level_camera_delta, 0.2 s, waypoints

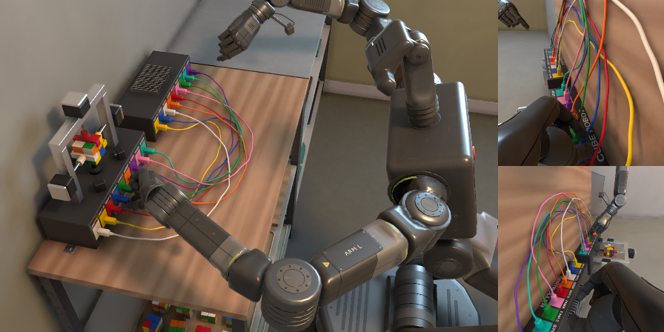R -77 785 1256, -75 65 11, -15 0 -99, 12, tips 15 28 124, 15 66 125, 7 43 74, -10 41 66, -22 39 60. L -271 889 785, -75 64 17, -23 0 -97, 0, tips 15 -36 125, 16 -58 126, 6 -43 74, -10 -40 66, -22 -39 59. Base. Camera 930, 0 70 71, 100 0 0

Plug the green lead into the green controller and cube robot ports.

R500500500500500500499t500500500i500500500m499500500r500500500l500500500 L500500500t499494499i500506499m500500500r500500500l501500500 B500500500
